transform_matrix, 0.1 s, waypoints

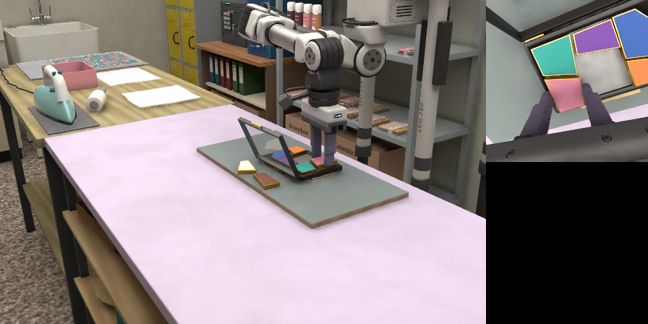R 587 378 44, 0 2 -100, 3 -100 -2, 42. Camera 1140 1324 468, -33 -87 -37, -93 37 -3
matrix: 1.000 0.028 -0.003 0.587 0.028 -0.999 0.016 0.378 -0.003 -0.016 -1.000 0.044; gripper: 0.042

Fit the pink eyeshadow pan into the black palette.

matrix: 0.999 0.031 -0.009 0.588 0.031 -0.999 0.023 0.378 -0.009 -0.023 -1.000 0.038; gripper: 0.039
